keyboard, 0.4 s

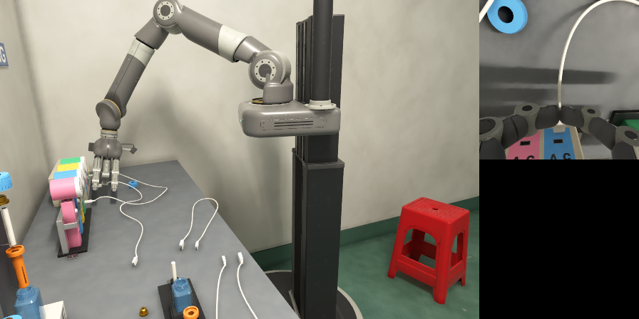R -517 415 1155, -16 97 -18, 37 -11 -92, 0, tips 0 -11 158, 30 123 159, 0 9 161, -30 125 156. Base. Camera 462, -1 28 96, 100 4 0

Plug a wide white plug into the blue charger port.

> a2 s1
